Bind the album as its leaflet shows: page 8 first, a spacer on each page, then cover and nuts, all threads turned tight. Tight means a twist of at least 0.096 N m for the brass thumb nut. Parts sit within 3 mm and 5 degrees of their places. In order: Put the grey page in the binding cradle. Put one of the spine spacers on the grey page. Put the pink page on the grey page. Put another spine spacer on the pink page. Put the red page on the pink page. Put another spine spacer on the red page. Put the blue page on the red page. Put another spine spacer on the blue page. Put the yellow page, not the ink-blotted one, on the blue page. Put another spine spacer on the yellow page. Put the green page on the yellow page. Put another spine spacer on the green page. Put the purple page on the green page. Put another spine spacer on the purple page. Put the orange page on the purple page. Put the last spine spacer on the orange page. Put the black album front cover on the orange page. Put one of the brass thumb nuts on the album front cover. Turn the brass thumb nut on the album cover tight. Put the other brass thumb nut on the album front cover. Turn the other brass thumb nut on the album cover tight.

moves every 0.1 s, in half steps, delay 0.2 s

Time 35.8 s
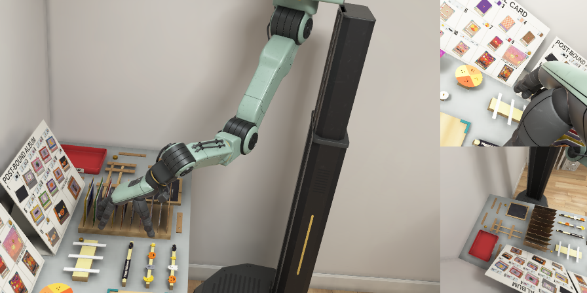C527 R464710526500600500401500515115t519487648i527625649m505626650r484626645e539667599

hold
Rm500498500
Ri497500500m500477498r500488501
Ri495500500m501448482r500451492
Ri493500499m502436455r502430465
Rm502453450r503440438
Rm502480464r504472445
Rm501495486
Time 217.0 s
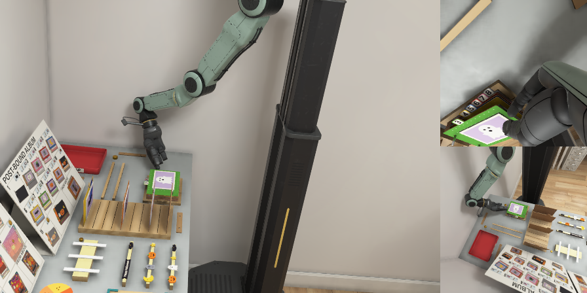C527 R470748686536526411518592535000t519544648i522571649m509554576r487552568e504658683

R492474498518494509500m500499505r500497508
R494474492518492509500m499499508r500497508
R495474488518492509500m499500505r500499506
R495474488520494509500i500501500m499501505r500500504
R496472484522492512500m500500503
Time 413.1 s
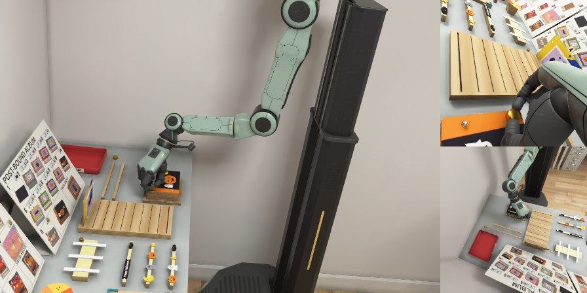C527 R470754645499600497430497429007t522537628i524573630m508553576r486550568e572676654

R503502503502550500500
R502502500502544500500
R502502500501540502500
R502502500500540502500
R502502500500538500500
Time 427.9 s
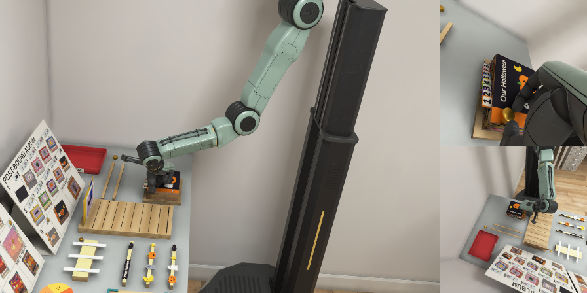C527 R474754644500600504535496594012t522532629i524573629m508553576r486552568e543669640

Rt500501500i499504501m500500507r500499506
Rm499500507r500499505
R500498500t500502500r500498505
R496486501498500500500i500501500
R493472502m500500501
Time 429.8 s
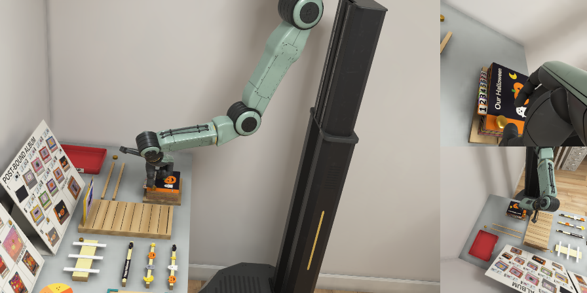C527 R473746645501600504535496594018t522531629i523582630m508553589r486549580e545670641

R460496560500478500500
R447494580500472500500
R438492594500468500500
R432492600500464502500
R431492602501462502500
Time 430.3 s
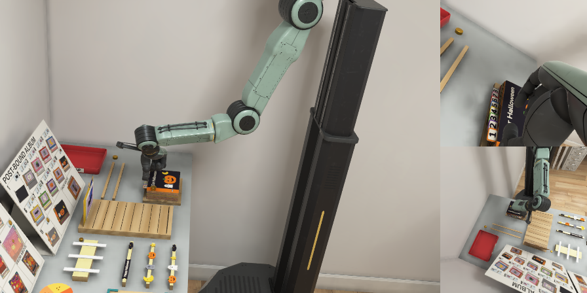C527 R463745660501600503517497599018t522531629i523582630m508553589r486549580e543670646

R431492602501462502500
R431492602501462502500
R431490604501462502500
R431492602501462502500
R432492600501462504500
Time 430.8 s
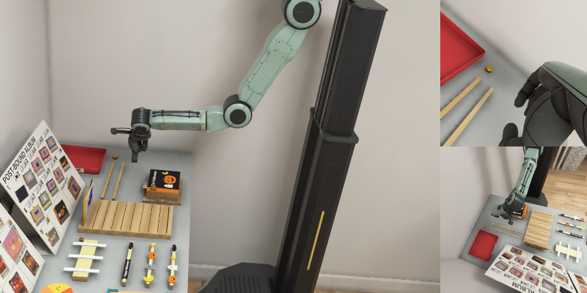C527 R442743691501600502477498597018t522531629i523582630m508553589r486549580e536667656

R437490596501466504500
R443490587501472502500
R457494566501480502500
R471496542501486502500
R484496521
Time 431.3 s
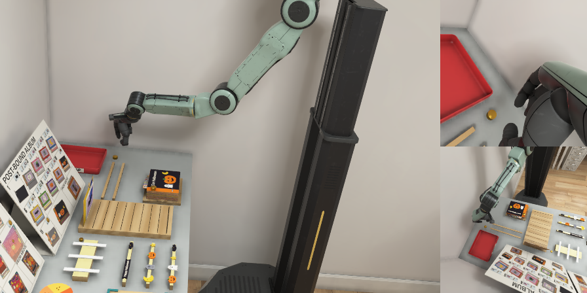C527 R426741714500600502451498587018t522531629i523582630m508553589r486549580e524660668

hold
hold
hold
R500502500
R500510502e502512500
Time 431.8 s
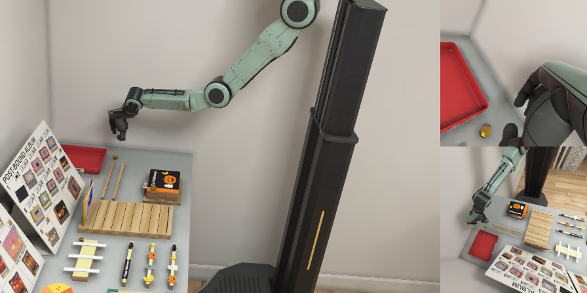C527 R424740718499600502447497585018t522531629i523582630m508553589r486549580e523659669

R500524502e502528500
R500540500e502540500
R500548500e500542500
R500552500e498540501
R500546500e498540500
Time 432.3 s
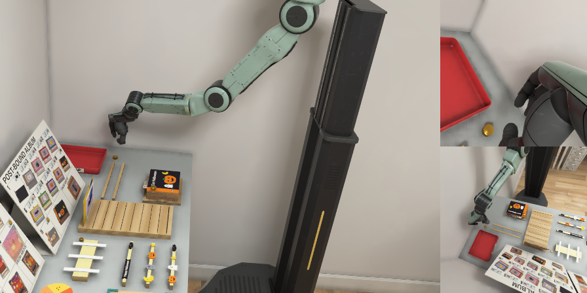C527 R424748718499600502447497585018t522531629i523582630m508553589r486549580e523666669

R500538500e502542499
R500526498e507544498
hold
R500500500
hold
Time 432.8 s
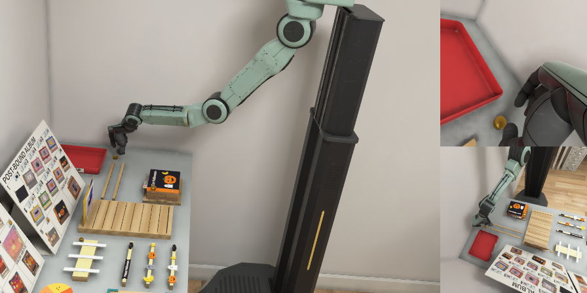C527 R424758718499600502447497585018t522531629i523582630m508553589r486549580e523677669

hold
hold
R496514499
R494526500
R496530501
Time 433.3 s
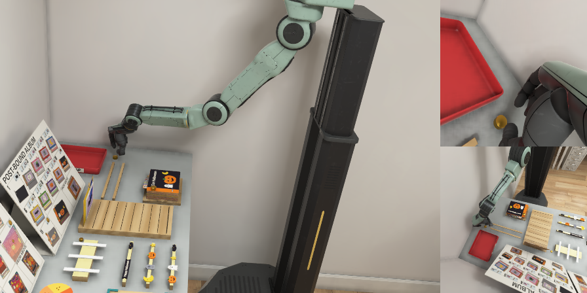C527 R424758718499600502448497585018t522531629i523582630m508553589r486549580e522675669

R498528500
R500524500
R502520500
R500510500
hold
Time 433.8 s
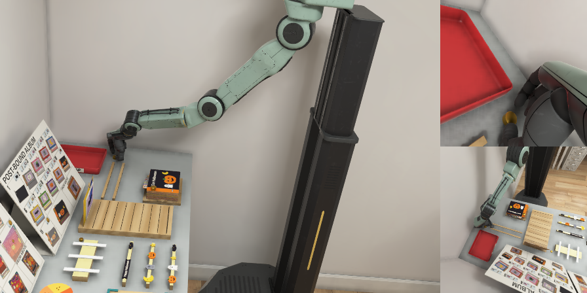C527 R423766718499600502447497585018t522531629i523582630m508553589r486549580e517672671

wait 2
Rt500504500i500497500
Rt500505500i501495500
hold
Ri501495500
Ri500495500
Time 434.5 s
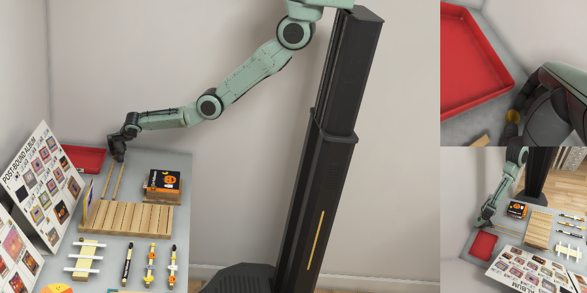C527 R423767718499600502447497585012t522535629i524578630m508553589r486549580e517672671

Rt500501500i500495500
Rt500502500i500495500
Rt500499499i500499499
R500504500t500502498i500498498m500500499r500500498
R500506500t501504498i501496498m500500496r500500496
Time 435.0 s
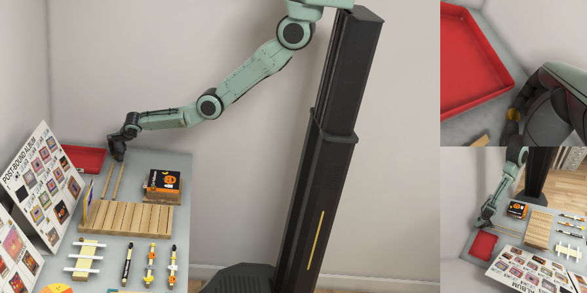C527 R423766718499600502447497585008t522536629i524573631m508553589r486549580e517672671

Rt501505498
R502504500t501505499i501495499m500500496r500500496
Rt500505499m500500496r500500497
Rr500500497
Rm500500496r500501497
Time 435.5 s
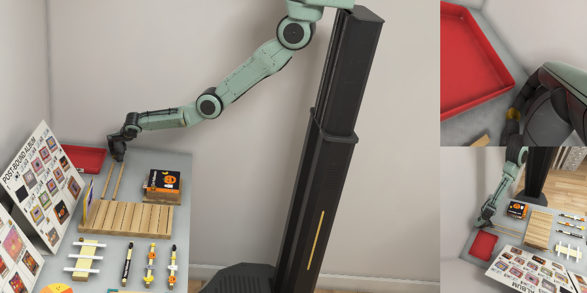C527 R423767718498600502447497585007t523537628i524573630m508553584r486549574e517671671

hold
Rm500500496r500501497
R500500498e500496500
R500488498m500501497r500501497e500482500
R500470500e500468500
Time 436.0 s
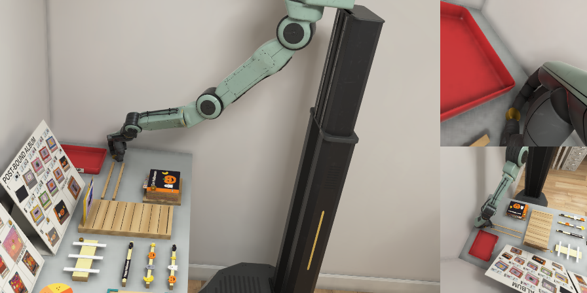C527 R423767718498600502447497585007t523537628i524573630m508553579r486550570e517671671

R500452500e506464500
R502448500i501494497m500501499r500501499e509466498
R502456500e504464499
R500462500e500460500
R498466500e496458501
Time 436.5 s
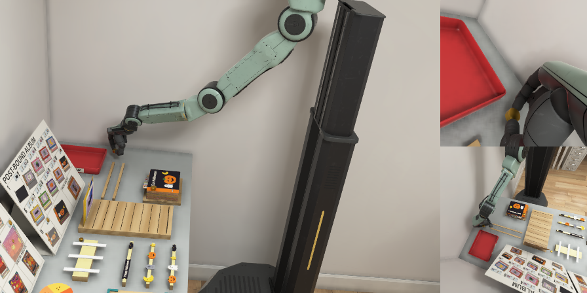C527 R423755718499600502447497585008t522537628i524573630m508554576r486551568e518662671

R498474500e489454503
Re491472502
hold
hold
hold
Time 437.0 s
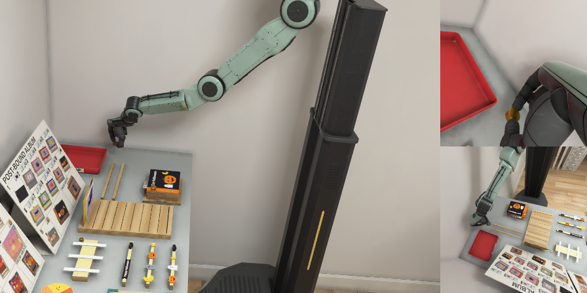C527 R423750718499600502447497585008t522537628i524573630m508555576r486552568e516654671

hold
B498500500
B489500500
B476500500
B467500499
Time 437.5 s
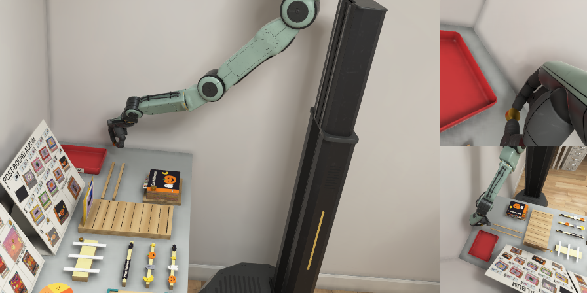C527 R423750718499600502447497585008t522537628i524573630m508555576r486552568e518654671

B467500499
B475500499
hold
hold
hold
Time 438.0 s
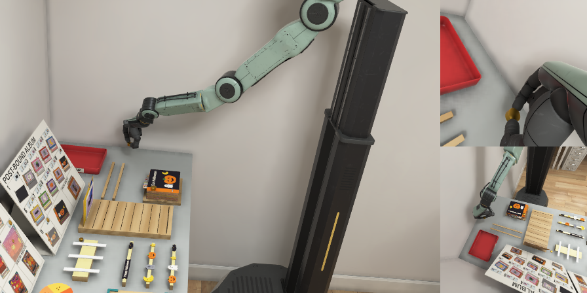C527 R440749719498600502448497585008t522537628i524573630m508555576r486552568e532654672

hold
hold
hold
hold
hold
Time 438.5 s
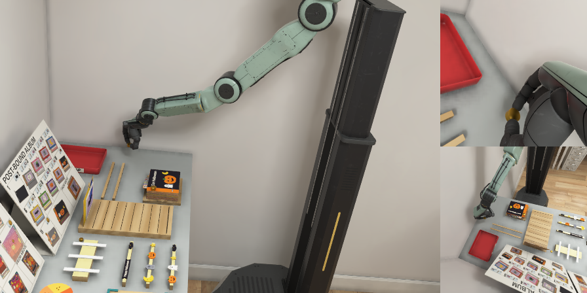C527 R439750719498600502448497585008t522537628i524573630m508555576r486552568e532654672

hold
hold
R508496492500488500500
R513498482500476500500
R519500474500464500500
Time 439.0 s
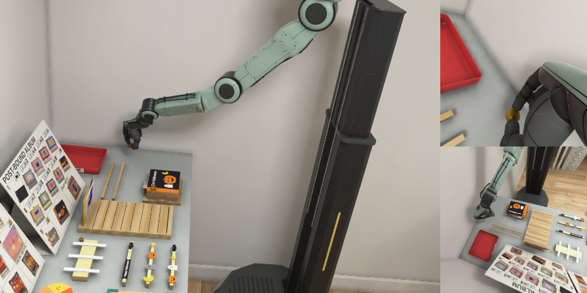C527 R439750718499600502445497583008t522537628i524573630m508555576r486552568e534655672

R518498469500456502500
R520498468500454502500
R520496468500456500500
R520498470500456500500t502505498i501495498
R520500470498456501500
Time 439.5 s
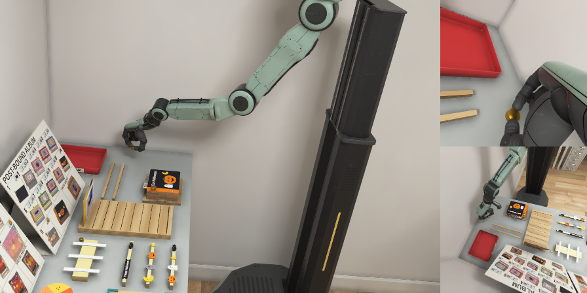C527 R444749710498600502417497556008t522537628i524573630m508555576r486552568e550665669

R520498470498456501500
R520498468498454500500
R521498466498452500500
R520498468498452500500
R523498465498450500500
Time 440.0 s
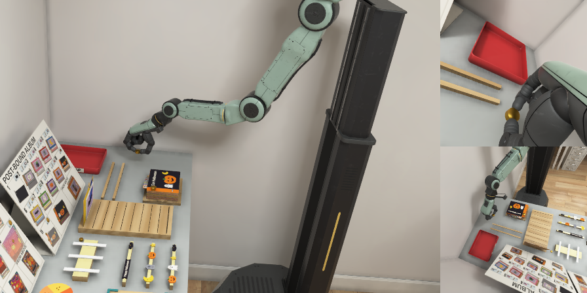C527 R450749701497600501401497515008t523537628i524573630m508555576r486552568e558669668

R524498463498446500500
R524498461498444500500
R525498459498442500500
R526498461496442499500
R526496461496444499500
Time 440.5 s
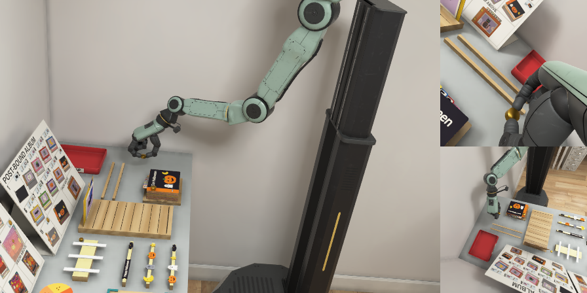C527 R456748692497600500405497469008t523537628i524573630m508555576r486552568e559669670

R524496461499444498500
R524498461499442498500
R524498461499442498500
R524498461499442498500
R524496463499442498500
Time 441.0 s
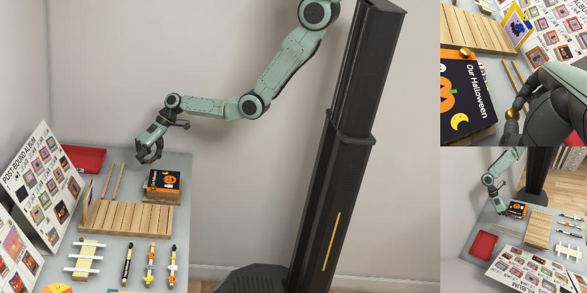C527 R463748681497600499435497424008t523537628i524573630m508555576r486552568e553666672

R524496463499442498500
R524498463499442498500
R521498464499442498500
R522496462499442498500
R524496463499442498500
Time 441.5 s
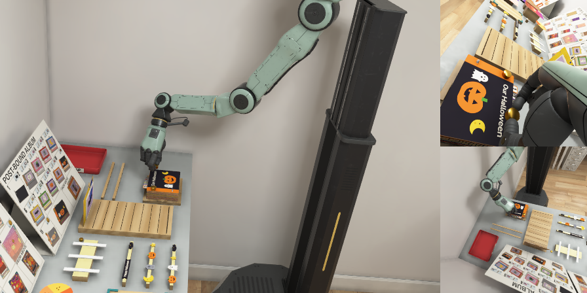C527 R470747669498600497491497400008t523537628i524573630m508555576r486552568e543661673

R524496463501442496500
R526496461501444496500
R527496459500444498500
R527496457500442498500
R526496455500442498500
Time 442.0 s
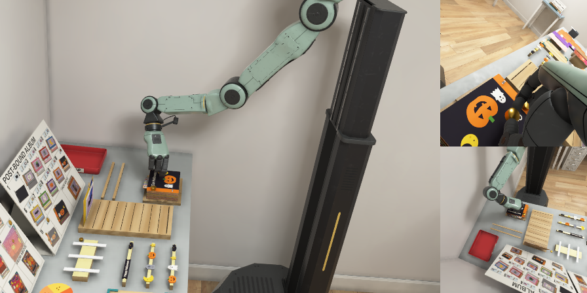C527 R477746658501600497545497411008t523537628i524573630m508555576r486552568e535657667

R528496455500442498500
R530496454500444498500
R530496454500444498500
R528498455500444498500
R525504459500450498500
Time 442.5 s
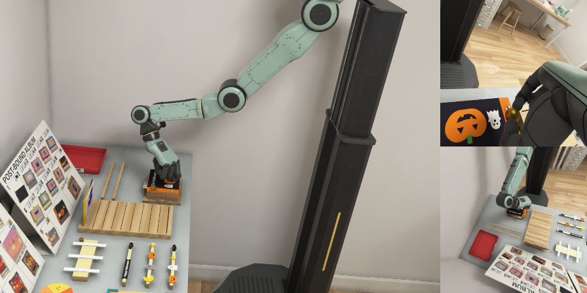C527 R484745647502600498582497443008t523537628i524573630m508555576r486552568e534658656

R517518473500468498500
R509530488500486498500
R503520497500496500500
R500506500
R500500500
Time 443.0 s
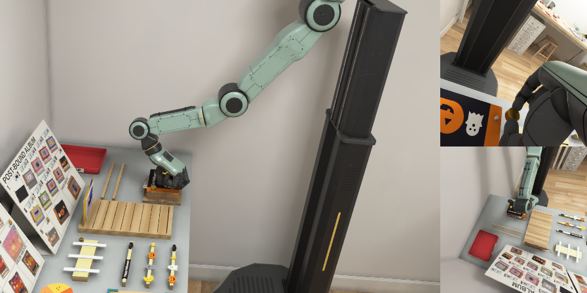C527 R489750640504600500596497473008t524537628i524573630m508555576r486552568e533656649

hold
R500500500
R502504509
R504508516
R506510516498500500500
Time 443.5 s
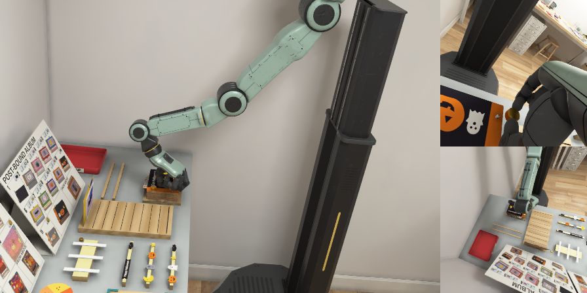C527 R489750640503600500596497473008t524537628i524573630m508555576r486552568e533656650

R505510514
R502508509500500502500
R499504504
R499502504
R497502505
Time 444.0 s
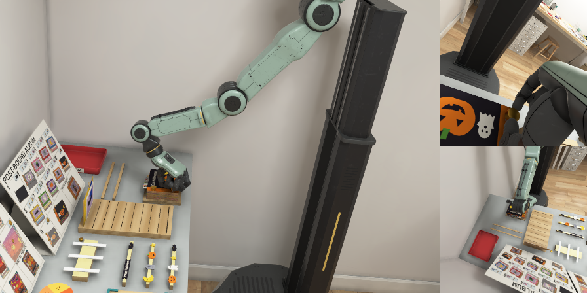C527 R490753643503600499596497473008t524537628i524573630m508555576r486552568e533657651

R497502505
R497500503
R498500500
R499500496
R501500494
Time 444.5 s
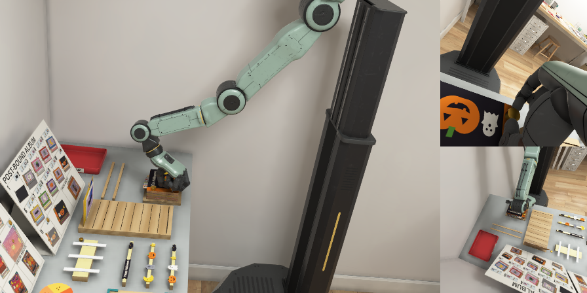C527 R489753644503600499596497473008t524537628i524573630m508555576r486552568e532656651

R503500495t499505499
R502502499
R499502504
R499502504
hold
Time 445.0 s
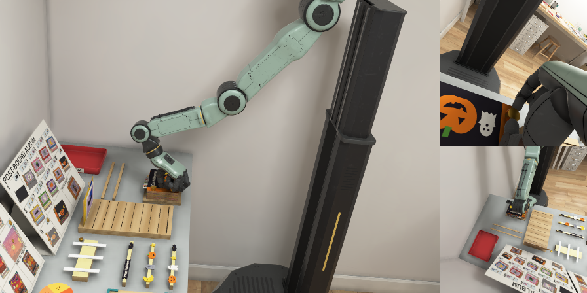C527 R489753644503600499596497473008t522537629i524573630m508555576r486552568e532656651

R500500500
hold
hold
R500502500
R500506500500502500500
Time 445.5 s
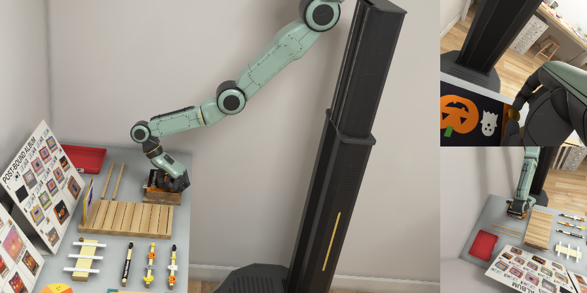C527 R489753644503600499596497473008t522537629i524573630m508555576r486552568e532656651

R498502500500520500500
R498500501500542500500
R498502501500562500500
R498502501500578500500t502505498
R497502503498582500500
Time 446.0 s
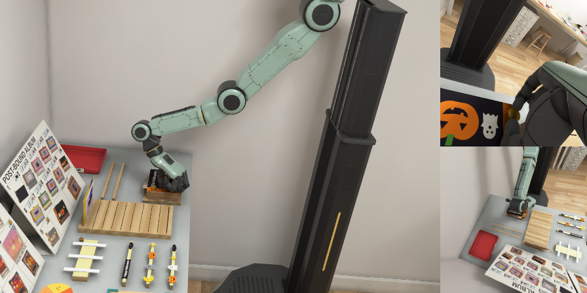C527 R489754644502600499588497452008t522537629i525573630m508555576r486552568e535658655

R499502504498582501500
R499502504500584502500
R499502504500584500500
R500502502498582501500
R501502504500582502500
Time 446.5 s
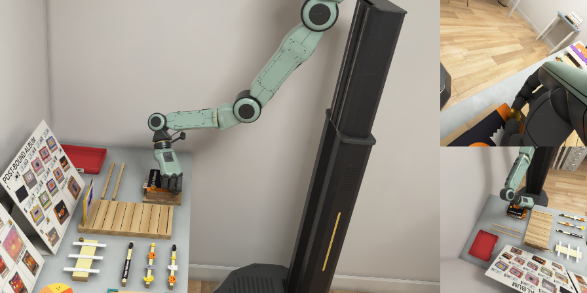C527 R488754644501600498528498404007t522537628i525573630m508555576r486552568e556669660

R501502504500584502500
R501502502500582502500
R503502503500580502500
R503502503500576502500
R503500503501568502500
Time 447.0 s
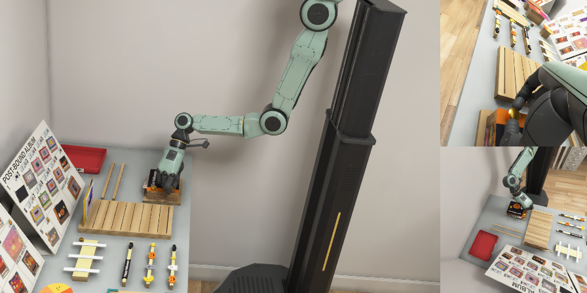C527 R488754645499600497451497413008t523537628i525573630m508555576r486552568e582675656

R502500500501560502500
R502502500501556502500
R504502501501550502500
R504502501500542500500
R502502500500538500500
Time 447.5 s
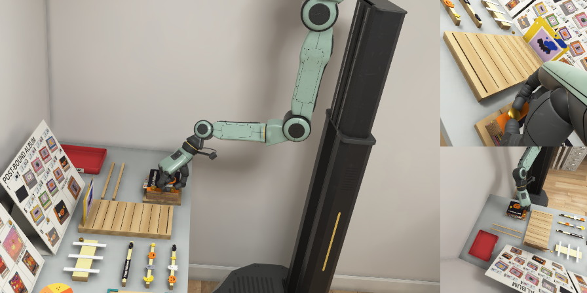C527 R488754646498600499410497456008t523537628i525573630m508555576r486552568e598676653

R502502500502538500500
R502500500502538500500
R502500499501538502500
R502502499500536502500
R502502500500536500500
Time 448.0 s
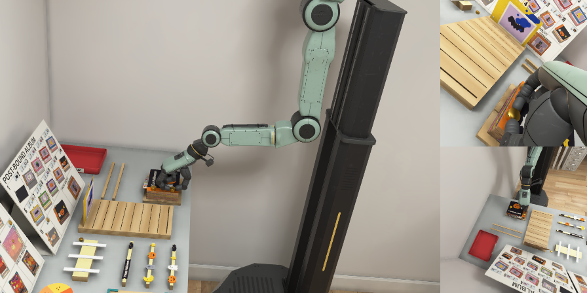C527 R489754646497600500400498493008t523537628i525573630m508555576r486552568e603675654

R502502500500536500500
R502502499500538500500
R502502499500540498500
R502502499500542498500
R502502499502542500500
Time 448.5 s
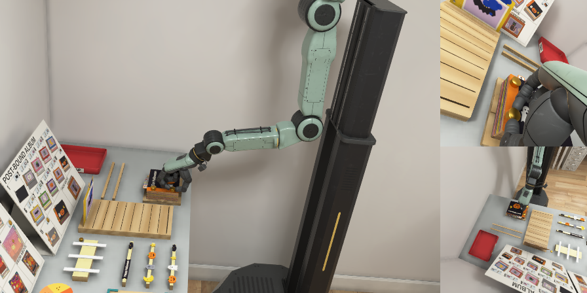C527 R489754646497600501404497528008t523537628i525573630m508555576r486552568e603675656

R502500499502548500500
R500500498500554498500
R500502498500558498500
R500502498500568498500
R500502498500576498500
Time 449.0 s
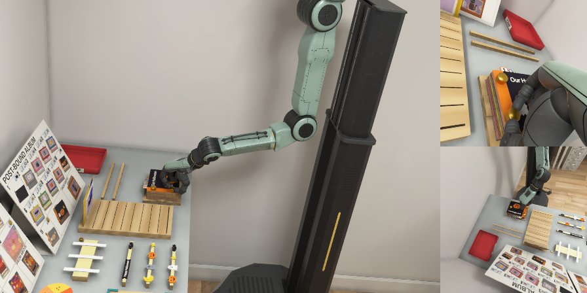C527 R490754646497600503431496573008t523537628i525573630m508555576r486552568e593676654

R501502496500580498500
R501502496499580498500
R500500498499568496500
R500500498499552496500
R500500498499530498500
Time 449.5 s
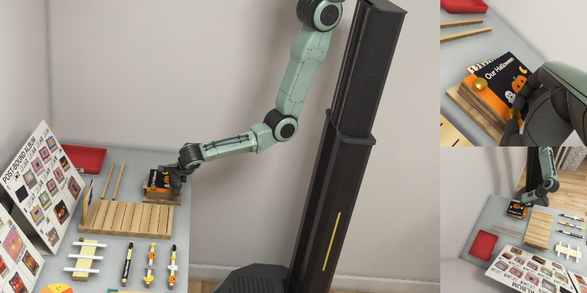C527 R490754646498600503491497599008t522537628i525573630m508555576r486552568e573674645

hold
hold
R500500500500498498500t502504499i500496499
R500500500500494498500t501501500i500499500
R500498502500476500500t499500500i500501500
